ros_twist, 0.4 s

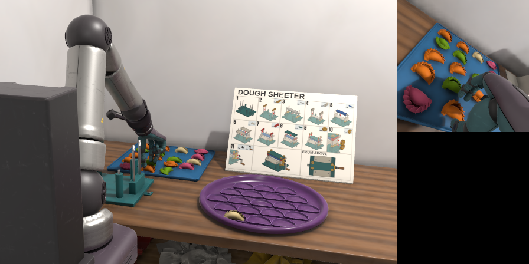R 613 34 38, 0 0 -100, 98 -19 0, 41, tips 14 19 124, 23 74 125, 6 75 125, -9 40 66, -21 39 59. Base. Camera -701 -413 547, 94 20 -28, 22 -98 3

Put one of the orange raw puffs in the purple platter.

twist: {linear: {x: 0.001, y: -0.002, z: -0.017}, angular: {x: 0.01, y: 0.00, z: 0.00}}
gripper: {position: 0.041}
thumb: {thumb_x: 0.000, thumb_y: 0.000, thumb_z: 0.000}
index: {index_x: 0.000, index_y: 0.000, index_z: 0.000}
middle: {middle_x: 0.000, middle_y: 0.000, middle_z: 0.000}
ring: {ring_x: 0.000, ring_y: 0.000, ring_z: 0.000}
little: {little_x: 0.000, little_y: 0.000, little_z: 0.000}
cmd_vel: {linear: {x: 0.000, y: 0.000}, angular: {z: 0.000}}
